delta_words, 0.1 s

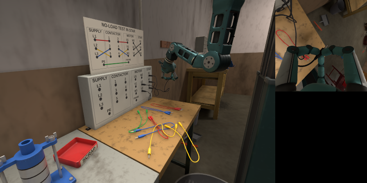R 243 176 931, 33 82 47, 94 -29 -17, 9, tips 0 -13 136, 9 5 133, -12 7 135. Base. Camera 381, -1 27 96, 100 4 0

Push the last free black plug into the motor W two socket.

R left 33 up 5 away 2 ccw 17 close 9t500504497i499498499m505495496
